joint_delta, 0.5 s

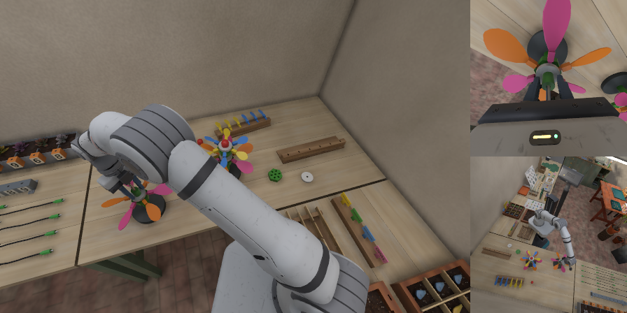R joints -71 53 75 0 67 0, 253 571 151, -8 -23 -97, 95 -32 0, 34. Torso joints 598. Base. Head 11 53. Camera -4 165 801, 59 12 -80, 20 -98 0

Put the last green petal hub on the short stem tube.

R501460495500544499538 B500500500
